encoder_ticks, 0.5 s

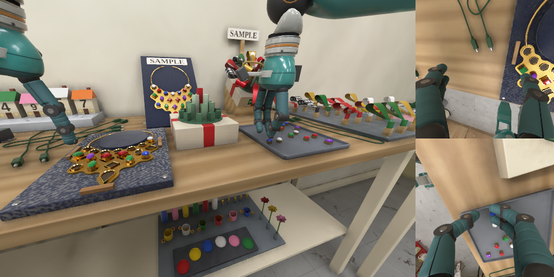R joints 84 73 -61 110 90 -89 68, 467 -251 901, 0 0 -100, 98 -21 0, 17, tips 0 -18 145, 12 16 147, -12 16 147. L joints 115 62 -93 102 -84 89 -25, 492 215 933, 0 26 -97, 2 -97 -26, 126, tips 0 75 146, 12 -74 147, -12 -74 147. Torso joints 437. Base. Head -16 23. Camera 192 -26 1011, 89 -26 -38, -28 -96 0
3009,2883,1350,3301,3072,1038,2824,17,0,-18,145,12,16,147,-12,16,147,3353,2748,987,3213,1088,3061,1760,126,0,75,146,12,-74,147,-12,-74,147,437,0,0,2048,1865,2304

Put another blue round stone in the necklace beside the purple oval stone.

2982,2898,1348,3270,3056,1061,2784,16,0,-17,145,12,15,147,-12,16,146,3353,2748,987,3213,1089,3061,1760,126,0,75,146,12,-74,147,-12,-74,147,437,0,0,2048,1865,2304
